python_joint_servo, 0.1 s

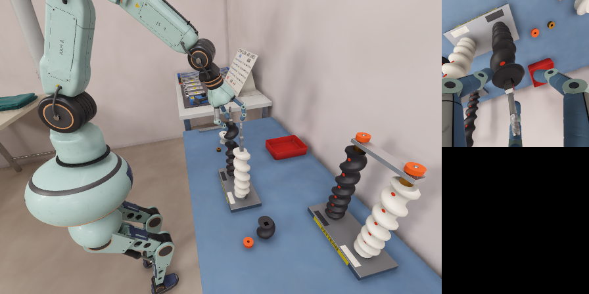R joints 28 13 113 20 28 -63, 453 -211 283, 34 -6 -94, 89 35 30, 65, tips 0 -44 147, 34 19 147, -33 19 146. Torso joints 269. Base. Camera 78 -774 619, 41 72 -56, 84 -53 -7
arm.servo_j([0.480, 0.229, 1.981, 0.347, 0.491, -1.093])
arm.gripper.move(0.065)
arm.move_thumb(0.000, -0.044, 0.147)
arm.move_index(0.034, 0.019, 0.147)
arm.move_middle(-0.033, 0.019, 0.146)
torso.move(0.269)
base.move(0.000, 0.000, 0.000)

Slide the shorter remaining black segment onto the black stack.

arm.servo_j([0.578, 0.239, 2.007, 0.754, 0.552, -1.517])
arm.gripper.move(0.063)
arm.move_thumb(0.000, -0.040, 0.147)
